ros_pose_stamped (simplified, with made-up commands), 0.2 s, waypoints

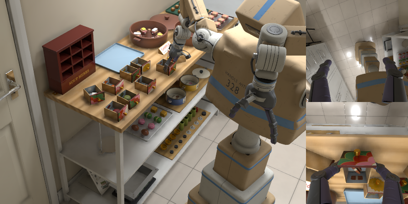R -106 -601 34, 6 -25 -97, 97 23 0, 64, tips 0 -41 146, 0 40 147. L 364 187 418, 0 0 -100, 0 -100 0, 126, tips 0 75 146, 0 -74 147. Base. Camera 1161 578 1158, -55 -56 -62, -73 68 4
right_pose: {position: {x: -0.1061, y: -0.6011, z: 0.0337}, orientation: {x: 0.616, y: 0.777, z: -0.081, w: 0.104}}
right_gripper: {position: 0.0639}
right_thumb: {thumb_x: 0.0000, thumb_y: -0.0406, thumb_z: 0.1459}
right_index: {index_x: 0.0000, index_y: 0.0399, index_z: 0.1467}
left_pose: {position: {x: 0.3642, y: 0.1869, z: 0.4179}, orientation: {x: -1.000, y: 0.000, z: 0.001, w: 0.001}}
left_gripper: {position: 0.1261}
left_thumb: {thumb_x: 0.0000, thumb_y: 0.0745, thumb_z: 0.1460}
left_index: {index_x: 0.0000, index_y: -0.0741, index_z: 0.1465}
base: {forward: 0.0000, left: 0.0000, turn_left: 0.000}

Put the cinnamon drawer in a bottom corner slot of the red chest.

right_pose: {position: {x: -0.1063, y: -0.6013, z: 0.0343}, orientation: {x: 0.616, y: 0.777, z: -0.082, w: 0.103}}
right_gripper: {position: 0.0478}
right_thumb: {thumb_x: 0.0000, thumb_y: -0.0249, thumb_z: 0.1433}
right_index: {index_x: 0.0000, index_y: 0.0159, index_z: 0.1421}
left_pose: {position: {x: 0.3637, y: 0.1871, z: 0.4180}, orientation: {x: -1.000, y: 0.000, z: 0.001, w: 0.000}}
base: {forward: 0.0009, left: 0.0001, turn_left: 0.000}
